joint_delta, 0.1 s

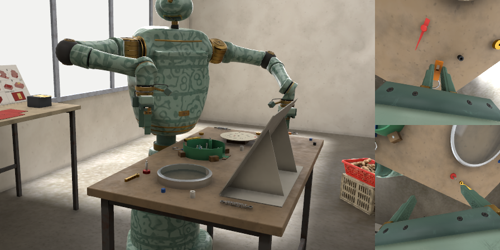R joints 98 74 -103 124 113 -96 9, 375 -331 152, -1 0 -100, 95 -32 -1, 110. L joints 64 80 -83 107 99 -80 -67, 375 437 51, -1 0 -100, -87 49 1, 17. Torso joints 341. Base. Camera 1604 -1014 458, -80 57 -21, 58 82 2

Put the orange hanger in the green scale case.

R500500500499500500499500 L532482517565526420574492 B500500500
